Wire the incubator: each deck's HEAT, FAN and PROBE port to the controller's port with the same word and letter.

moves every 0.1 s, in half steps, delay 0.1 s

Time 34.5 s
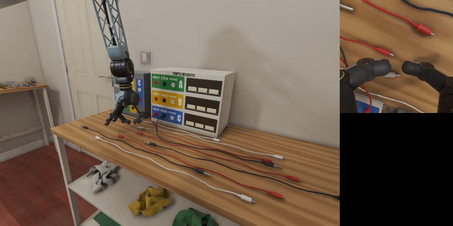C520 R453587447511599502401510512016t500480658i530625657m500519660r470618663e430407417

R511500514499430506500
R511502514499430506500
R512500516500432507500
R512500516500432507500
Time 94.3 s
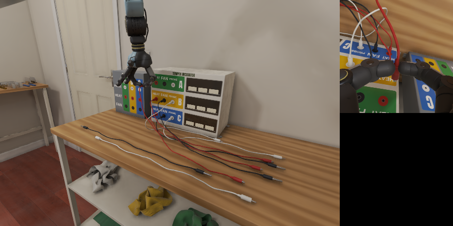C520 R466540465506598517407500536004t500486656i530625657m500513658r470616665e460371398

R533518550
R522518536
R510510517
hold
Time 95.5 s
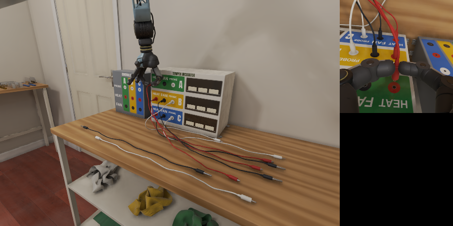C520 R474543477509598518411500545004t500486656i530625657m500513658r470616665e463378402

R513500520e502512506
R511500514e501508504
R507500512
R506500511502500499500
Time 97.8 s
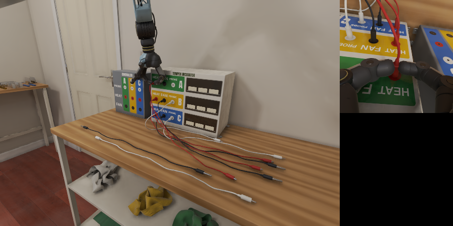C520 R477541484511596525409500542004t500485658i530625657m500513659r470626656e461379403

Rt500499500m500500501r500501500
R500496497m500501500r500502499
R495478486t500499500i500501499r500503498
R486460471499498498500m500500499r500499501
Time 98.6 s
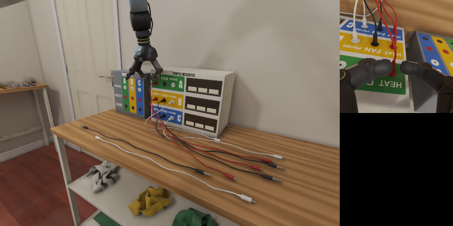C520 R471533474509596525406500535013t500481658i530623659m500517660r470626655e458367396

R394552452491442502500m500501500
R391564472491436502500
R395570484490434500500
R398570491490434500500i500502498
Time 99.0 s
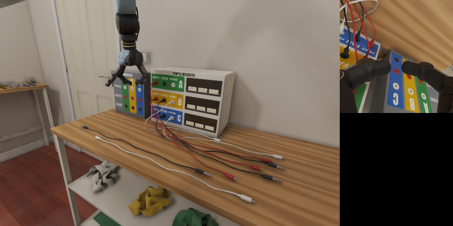C520 R450541463500598522400501496016t500479658i530623659m500518660r470625656e457369398

R397570492490434500500
R398570494490434497500
R395572494492434496500i500503497
R391572494494436495500
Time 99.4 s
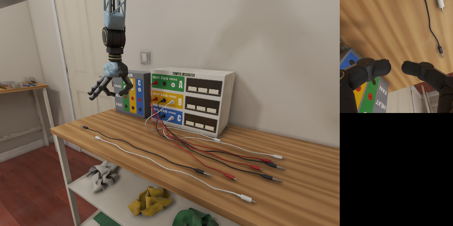C520 R429556462493599513414500450016t500479658i530623659m500518660r470625657e458384406

R391574494495440496500
R392572493496446495500
R402570493498458497500
R410564493498470497500
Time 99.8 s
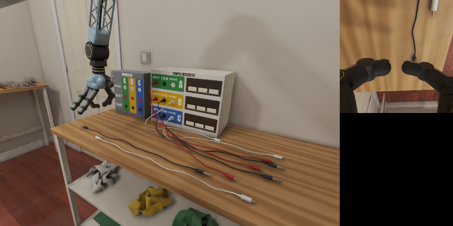C520 R406571460493600505443500417016t500479658i530623659m500518660r470625657e449401414

R430558493
R444548492502496499500
R460536493
R471526494501500502500
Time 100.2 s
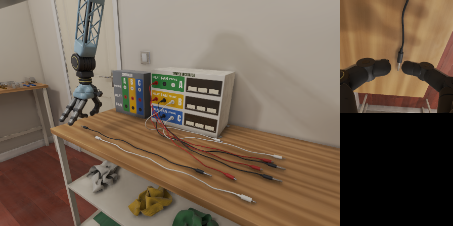C520 R391584459494600503455500411016t500479658i530623659m500518660r470625657e437414419

R486514498
hold
hold
hold
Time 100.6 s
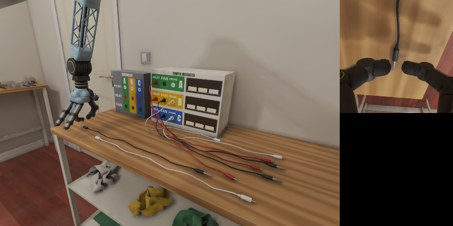C520 R387587458494600503455500411016t500479658i530623659m500518660r470625657e433417419

R500526500
R500550500500498500500
R500562500
R501554502
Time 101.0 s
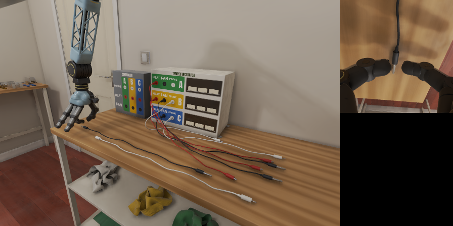C520 R386592458494600503456500410016t500479658i530623659m500518660r470625657e433421420

R500542497
R502528499
R500514500
hold
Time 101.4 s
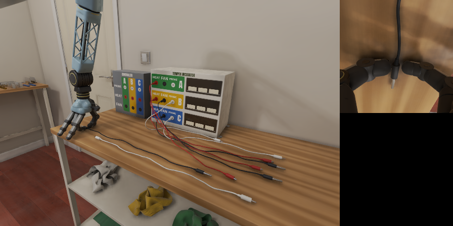C520 R387601458494600503456500410015t500480657i530623659m500518659r470625657e431430421

Rt500499501
hold
Rt500500501i500502498m500499501
Rt500504501m500496501
R500506500
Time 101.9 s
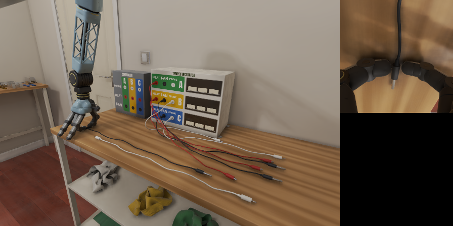C520 R387601458494600503456500410015t500480657i530622659m500518659r470625657e431430421

Rm500496501
Rt500498501m500501501
Rt500505497i500501499m500489494r500497502
Rt500513492i500498502m500477486r500494505
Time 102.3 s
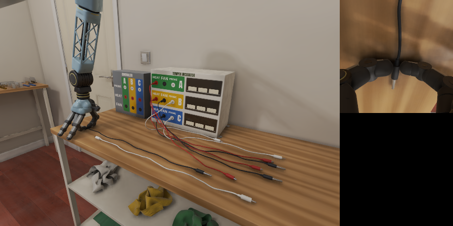C520 R387601458494600503456500410009t500483657i530621660m500515659r470625657e431430421

Rt500519488i500494505m500470478r500493506
Ri500492506m500472480r500492506
R500504497t500520489i500491507m500472481r500492506
Ri500491507r500492506
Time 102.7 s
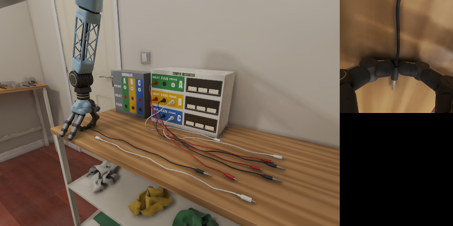C520 R387602458494600503456500410004t500484656i530618663m500512657r470616664e431430421

R500506500i500492506r500492505
Ri500491506m500471480r500492505
R500498500i500491506r500492505
R503488500
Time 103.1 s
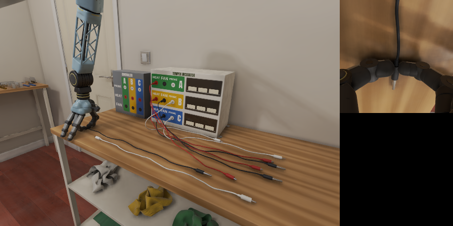C520 R386602458494600503456499410004t500485656i530616664m500512658r470611668e432430421

R504472502t500519488i500492505r500492505
R505458504i500492505m500470479r500492505
R504460499i500492505r500492504
R503468498i500492505r500494503
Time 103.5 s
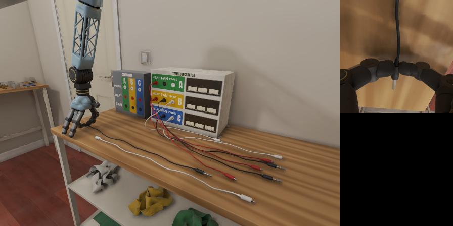C520 R387596458494600503456500410004t500485656i530607670m500512658r470603673e432425420

R502482499i500492504
Rr500496502
hold
Ri500496502r500497501
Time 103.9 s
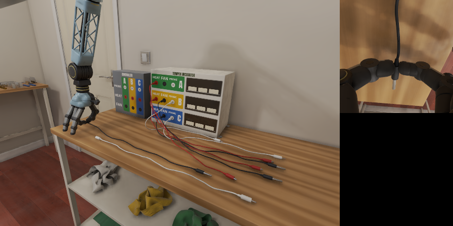C520 R387593458494600503456500410004t500485656i530599675m500512658r470597676e433421420

Ri500509495r500508496
Ri500520487r500520488
Rr500520488
Ri500518487r500519486
Ri500511491r500515488
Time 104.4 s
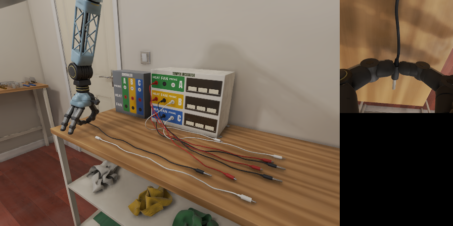C520 R387593458494600503456500410004t500485656i530613665m500512658r470611667e433421420

Ri500508493
Ri500505496
hold
hold
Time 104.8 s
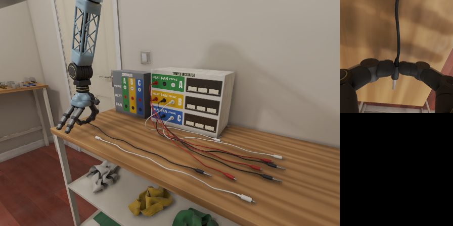C520 R387593458494600503456500410004t500485656i530625656m500512658r470626656e433421420

hold
R502472499
R509442498500504500500
R524418499498512501500
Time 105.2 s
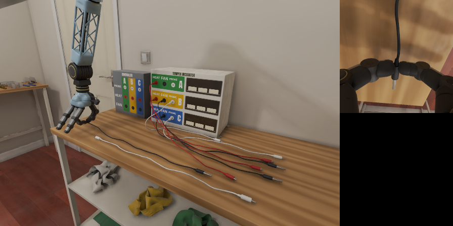C520 R387591458494600503456500410004t500485656i530627655m500512658r470626656e433420420

R546412498494524502500
R576414498492540506500
R600420493490554507500
R615430486490562510500
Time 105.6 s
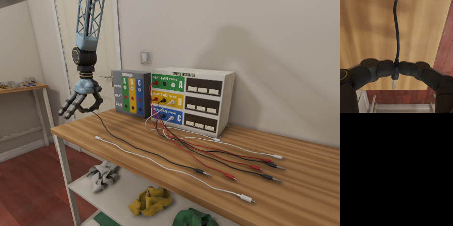C520 R396574458492600502442497419004t500485656i530627655m500512658r470626656e443404416

R618438484490566513500
R618446484490566513500
R616450485491566514500
R614450485494568515500
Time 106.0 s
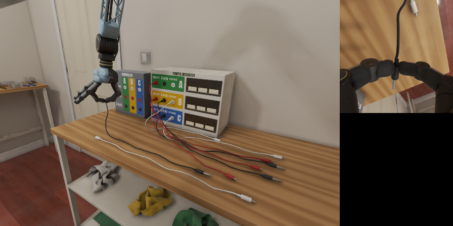C520 R420560455485599501412487454004t500485656i530627655m500512658r470626656e467392407

R612450483496568515500
R615448484498566514500
R616448485501566514500
R620448493502564516500
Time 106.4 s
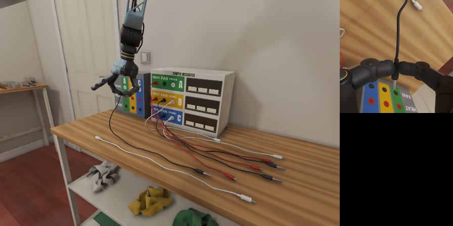C520 R444550452477597507403477501004t500485656i530627655m500512658r470626656e489383394

R621450502502558513500
R614460522503546510500
R596472541503532508500
R574496552502518503500
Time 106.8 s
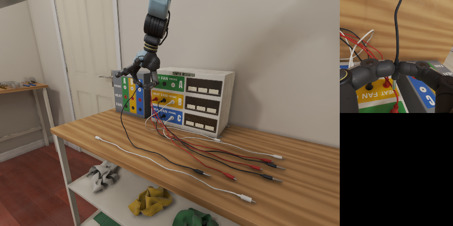C520 R468539453473594520414467539004t500485656i530627655m500512658r470626656e507378378

R555512554
R534518545
R521516534
R510510517
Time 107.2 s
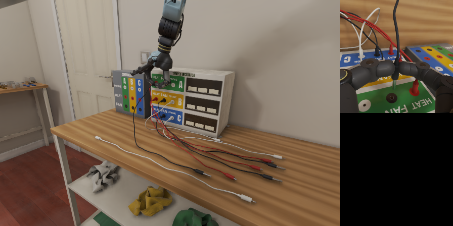C520 R481540463473594523418466546004t500485656i530627655m500512658r470626656e513385377

hold
hold
hold
hold
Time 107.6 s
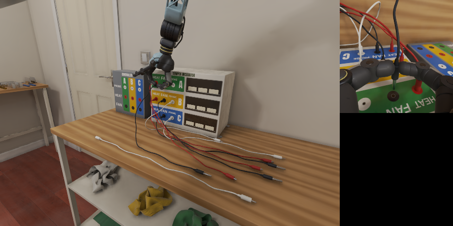C520 R482541466474594523418466545004t500485656i530627655m500512658r470626656e513387378

hold
R506498511
R510498520
R511498522
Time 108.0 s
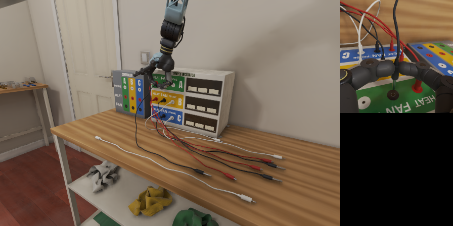C520 R483541467474594523418466545004t500485656i530627655m500512658r470626656e513387378

R510500517
R508500511
R508500511
R506500511
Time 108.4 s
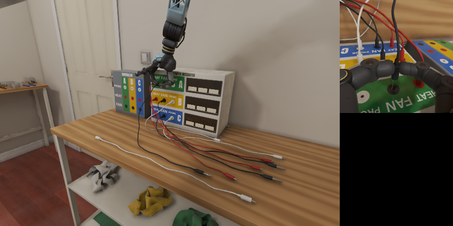C520 R485541470474594523418466545004t500485656i530627655m500512658r470626656e514389379

R504500509
R503498508
R505498506503502498500
R507496510506504495500
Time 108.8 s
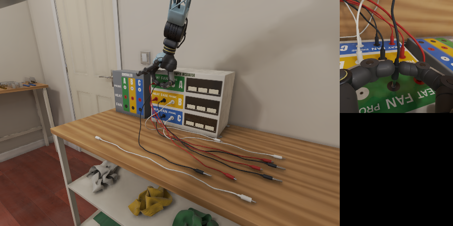C520 R486541472474594523418466545004t500485656i530627655m500512658r470626656e514390379

R510494513512504493500
R511494514516502491500
R512494516517502490500
R510494517518500491500
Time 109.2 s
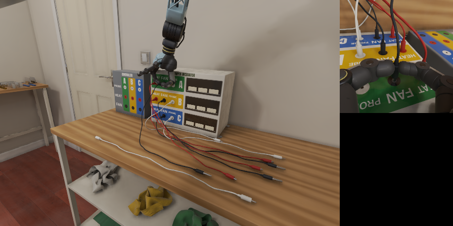C520 R487541474479593531417466544004t500485657i530627655m500512659r470626656e512388379

R510492517518498491500
R513492520514498492500
R512492519509498496500
R512492519
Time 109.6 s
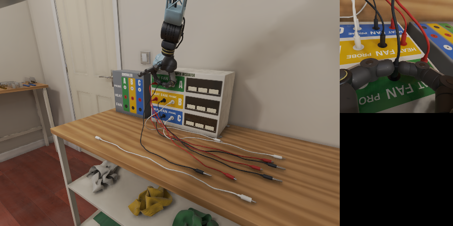C520 R489541477483590540415466541004t500484658i530627655m500512659r470626656e510386380

R510490517
R510490517503500498500
hold
R507494512
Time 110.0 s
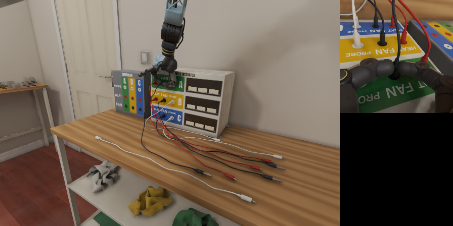C520 R489541477483590540415466540004t500484658i530627655m500512659r470626656e510386380

R503498508r500501499
hold
hold
R502498503t500515490m500476484r500500501
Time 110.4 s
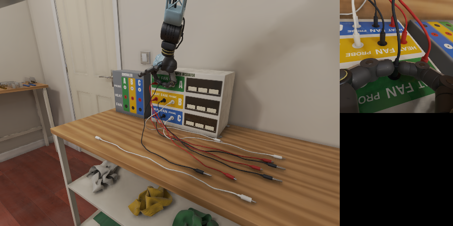C520 R489541477484590541415466540004t500484658i530627655m500512659r470627655e510386380

R500498500t500505497m500491496
Rt500499500m500499500
R500496497m500501500
R498480484t500499500
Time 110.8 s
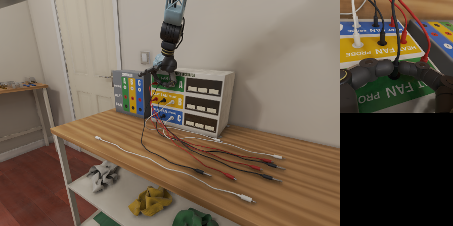C520 R489541477484590541415466540006t500483658i530627655m500513660r470626656e510385380

R494464465500498500500m500500499r500501499
R483456440497488500500t500497500m500503500r500501499
R469464426495474496500t500496500i500499501m500505501r500500499
R446492421491458494500r500499500
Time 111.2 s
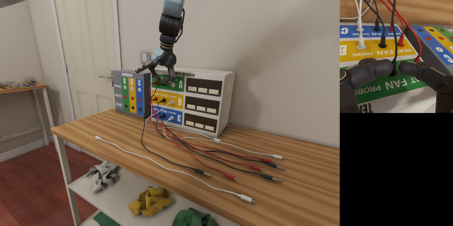C520 R486534468482590540412467535009t500482658i530627655m500514659r470626656e510379375

R424522422488446491500i500498501r500501499
R412548436489438488500i500499501m500502500r500504496
R411562452488434487500r500505496
R414568462489434486500e458538564
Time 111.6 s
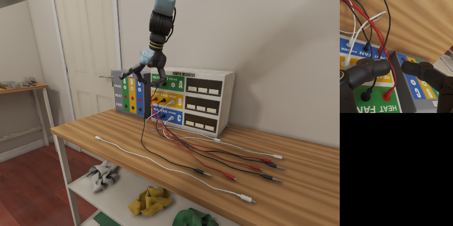C520 R471539453476594526403476500016t500479658i530625656m500518660r470623659e510377374

R416568465491434484500r500502498
R415568466494434485500
R418568467495436484500
R418568467498436481500e411534574
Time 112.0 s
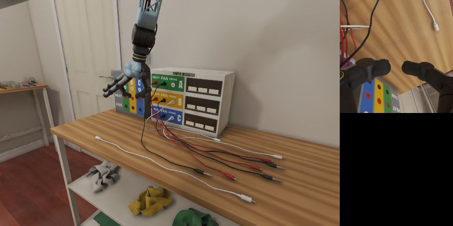C520 R453554446479597509412485456016t500479658i530625657m500519660r470625656e500385388

R415568466501438482500e412540569
R415568466502444483500e418544561
R420564467502450486500e428548554
R424562469503458488500e423546550
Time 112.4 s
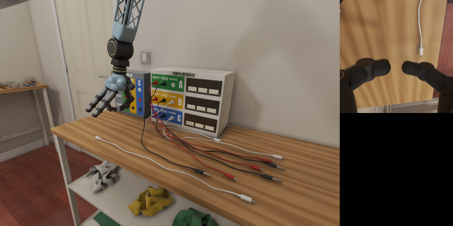C520 R436568438489599503437495422017t500479658i530625657m500519660r470625656e483393402

R427564470504466492500e418548547
R433560470504476495500e424548539
R444554475e444546529
R457542480e467538520
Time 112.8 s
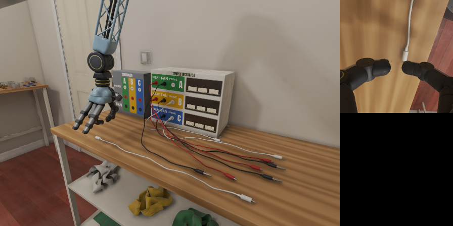C520 R422581432493600503456500410017t500479658i530625657m500519660r470625656e467403411

R469532486e482534513
R481520492e493522508
R492508496e500510503
hold
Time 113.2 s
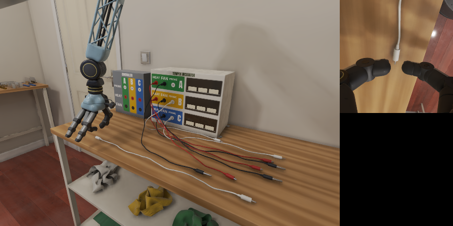C520 R416587429493600503456500410017t500479658i530625657m500519660r470625656e462411415

hold
hold
R502526499
R502550499
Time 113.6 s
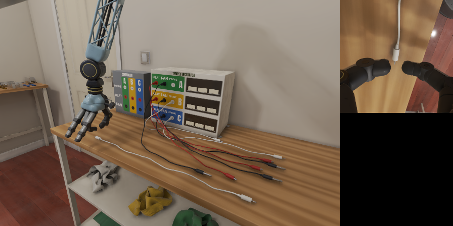C520 R416588429493600503456500410017t500479658i530625657m500519660r470625656e462411415

R502560499499498498500
R500554500
R499540498502500499500
R503528500
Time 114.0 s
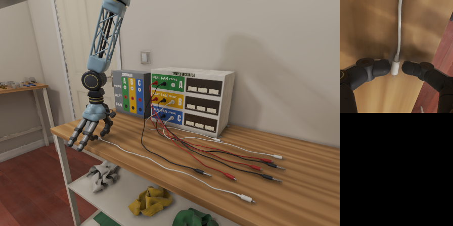C520 R416600429494600502456499410017t500479658i530625657m500519660r470625656e461421417

R503512500
hold
Rt500500501
hold
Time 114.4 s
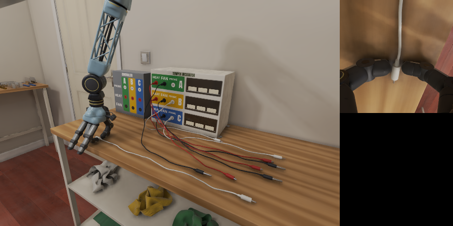C520 R416601429494600503456500410016t500479657i530625657m500518659r470625656e462425417

Rt500501501m500499501
Rt500504501m500496501
R500506500
Rt500504501m500496501
Rt500503501m500499501
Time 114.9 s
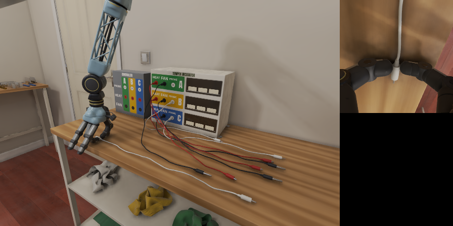C520 R416601429494600503456500410010t500482657i530625657m500515659r470625656e462425417

Rt500505497i500498502m500489495r500496503
Rt500513492i500494505m500477486r500493506
Rt500518487i500491508m500469477r500493506
Ri500492507m500471479r500492506
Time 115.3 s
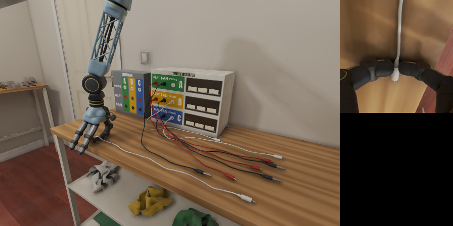C520 R416602429494600503456500410005t500484656i530621660m500513658r470621660e462425417

Rt500519488i500492506m500470479r500492506
R502504499t500519489i500492506m500470480r500492506
Ri500494504r500492505
Ri500498501r500492505
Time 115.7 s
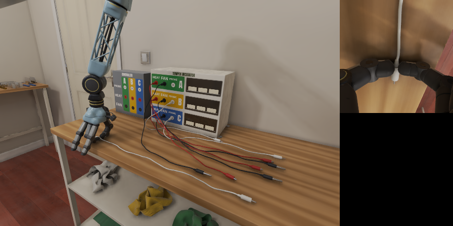C520 R416602429494600503456500410004t500485656i530609669m500512658r470612667e462425417

R500496497r500492505
R500486497r500492505
R502470499i500504498m500470479r500492504e506476495
R503460498
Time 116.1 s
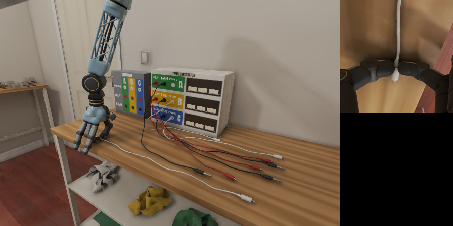C520 R416600429494600503456500410004t500485656i530603673m500512658r470602673e462424417

R505462496
R503470498498500501500m500470478r500496501
R502482499i500499500
hold
